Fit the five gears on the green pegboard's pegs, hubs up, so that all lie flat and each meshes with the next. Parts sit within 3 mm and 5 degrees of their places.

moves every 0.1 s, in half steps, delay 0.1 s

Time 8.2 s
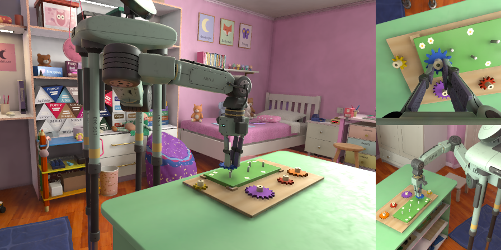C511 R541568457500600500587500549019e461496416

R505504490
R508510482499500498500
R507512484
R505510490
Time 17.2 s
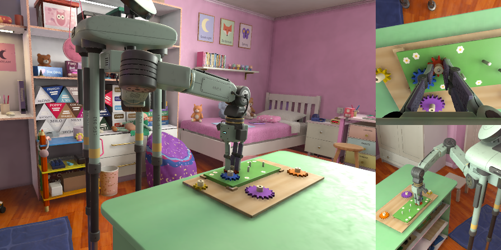C511 R544576469500600500584500555025e471499417

hold
hold
R500482500500500500511
R502466495
R513458472
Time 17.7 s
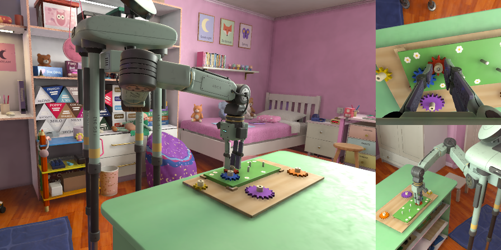C511 R544572469500600500584500555032e471498417

R526458445e485488499
R537474423500502500500e491496499
R543492412e497506497
R544504408e503514497
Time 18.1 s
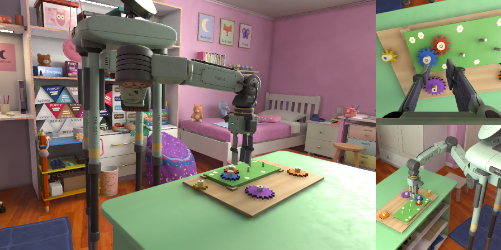C511 R550566456500600500584500554036e469497417

R541506411500502500500e507516497
R535512424e510514498
R529518442
R520520462
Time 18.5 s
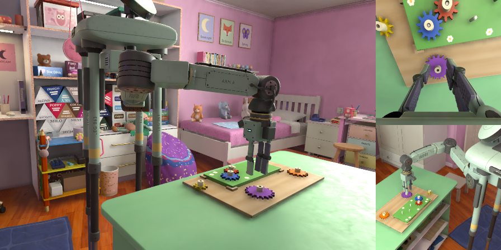C511 R559568437500600501585500553036e471501417

R510520481
R502512495
R502504499
hold
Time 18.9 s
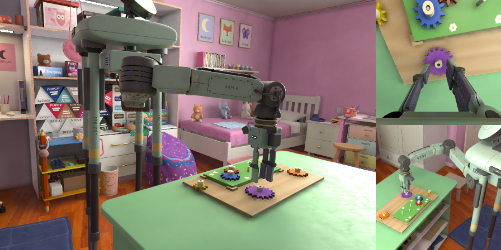C511 R560571434500600500585500553036e472503416

hold
hold
R500510500
R501520502
R501528502
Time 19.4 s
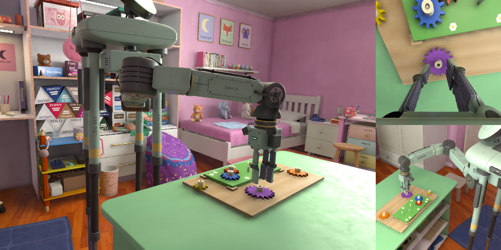C511 R560573434500600500585500553036e472504416

R500528500500500500490
R500522500
R500516500
hold
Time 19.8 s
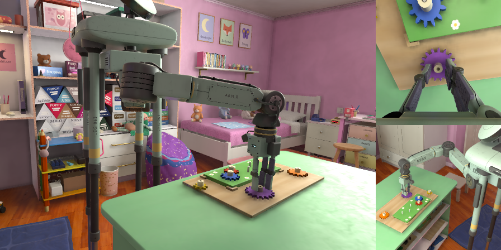C511 R560578434500600500585500553026e472507416

hold
R500500500500500500489
hold
hold
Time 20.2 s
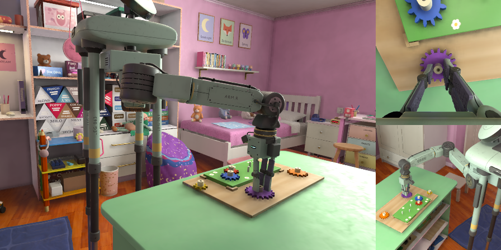C511 R560578434500600500585500553019e472507416

hold
hold
R500500500500500500495
hold
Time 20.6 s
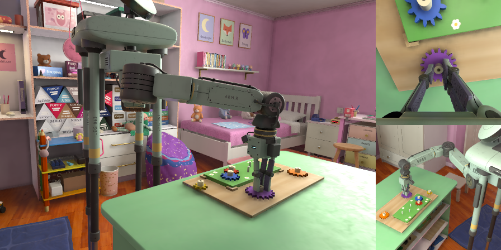C511 R560578434500600500585500553018e472507416

hold
R500482500e499484503
R500460504500502500500
R500436517500504500500
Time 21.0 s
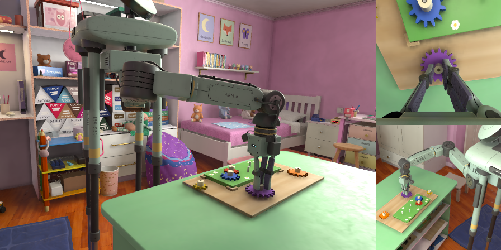C511 R560574435500600500585500553018e472504416

R499428537500504500500
R499450569e513464512
R498480595500504500500e527472515
R498498606e534484515
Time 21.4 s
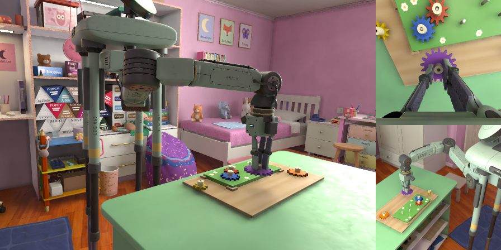C511 R560564449500600499586500550018e475497419

R498502606501504502500e538490515
R500504592501504502500e537494513
R500508573502504499500e533496513
R499514548
